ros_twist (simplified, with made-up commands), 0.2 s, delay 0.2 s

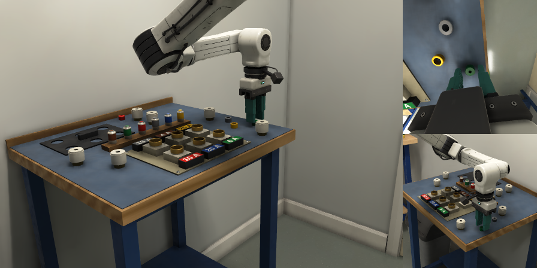R 413 -335 27, 0 0 -100, -53 -85 0, 34. Base. Camera 334 826 373, 20 -93 -32, -98 -20 -3

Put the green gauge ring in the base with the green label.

twist: {linear: {x: 0.000, y: -0.001, z: -0.004}, angular: {x: 0.00, y: 0.00, z: 0.00}}
gripper: {position: 0.015}
cmd_vel: {linear: {x: 0.000, y: 0.000}, angular: {z: 0.00}}
